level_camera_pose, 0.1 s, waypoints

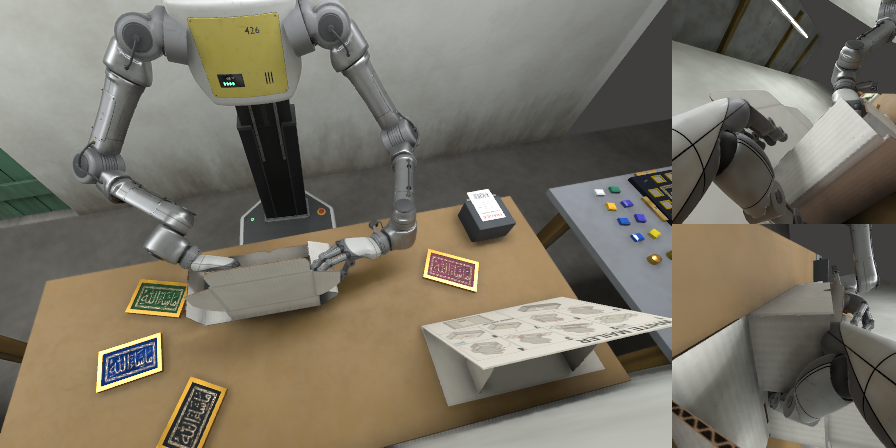R -280 855 326, 32 67 -67, 92 -6 38, 0, tips 17 43 134, 24 60 136, 6 56 135, -11 54 131. L -23 786 366, -65 59 -48, 60 78 15, 96, tips 9 6 134, 24 -104 137, 6 -108 135, -11 -109 132. Base. Camera 877, 0 83 55, 100 0 0
R430714331532567433592494538000t500500500i500500500m500500500r500500500 L494697341435559452560578515096t500500500i500500500m500500500r500500500 B500500500

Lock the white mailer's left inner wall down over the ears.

R430717332533564431592495539000t501512496i499492497m500496498r500499499 L490695340435559452560579515091t501496500i501496498m500504500r500504500
